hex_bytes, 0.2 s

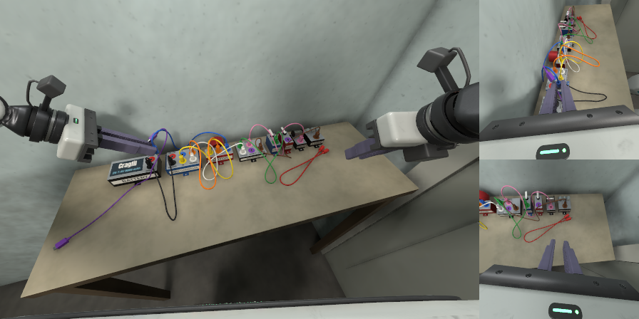R 275 302 274, -2 88 47, 100 0 4, 21. L -239 333 321, 62 70 35, 50 -1 -86, 11. Base. Head -2 50. Camera 1338, 0 76 65, 100 0 0

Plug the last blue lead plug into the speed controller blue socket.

800800800800800800D658517169A17EC83181EFFF800800800800800
